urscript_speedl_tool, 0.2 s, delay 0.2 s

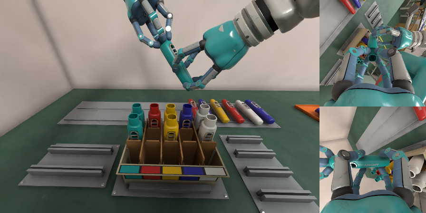R 69 93 284, -54 70 46, -7 51 -86, 48, tips 0 -31 122, 30 0 123, 0 30 123, -33 0 123. L 6 21 330, 53 73 -42, 84 -49 22, 16, tips 0 15 123, 16 0 122, 0 -14 123, -14 0 123. Base. Head 0 34. Camera 305, 0 56 83, 100 0 0

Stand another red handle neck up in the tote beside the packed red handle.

speedl(in_tool([0.100, -0.014, 0.078, -0.15, 0.62, 0.66]), a=5) # right
rq_move(125) # right
set_thumb([0.000, 0.005, 0.003]) # right
set_index([0.000, 0.000, 0.000]) # right
set_middle([0.000, 0.000, 0.000]) # right
set_ring([0.011, 0.000, 0.000]) # right
speedl(in_tool([-0.104, -0.109, -0.084, 0.56, 0.20, 0.69]), a=5) # left
rq_move(254) # left
set_thumb([0.000, 0.000, 0.000]) # left
set_index([0.000, 0.000, 0.000]) # left
set_middle([0.000, 0.000, 0.000]) # left
set_ring([0.000, 0.000, 0.000]) # left
set_base([0.000, 0.000, 0.00])
set_head([0.00, 0.00])
